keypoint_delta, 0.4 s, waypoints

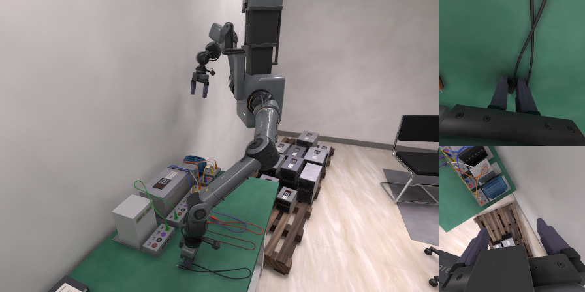R -135 334 1400, -16 98 -8, -74 -7 67, 94. L -138 802 598, -20 98 6, -30 0 -95, 19. Base. Camera 817, -1 45 90, 100 2 0

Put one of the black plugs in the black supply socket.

R500500500 L500500500505500518494499482 B500500500
